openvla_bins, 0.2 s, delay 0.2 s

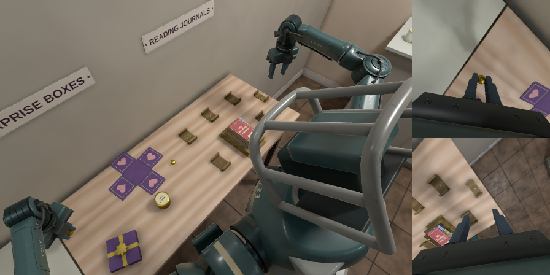R 303 -274 970, 3 57 82, 92 -34 20, 51. L -436 298 715, 0 56 83, 33 -78 53, 17. Base. Camera 822, -1 -57 -82

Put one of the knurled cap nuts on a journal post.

128 128 128 128 128 128 117 149 111 132 127 114 106 20 128 128 128
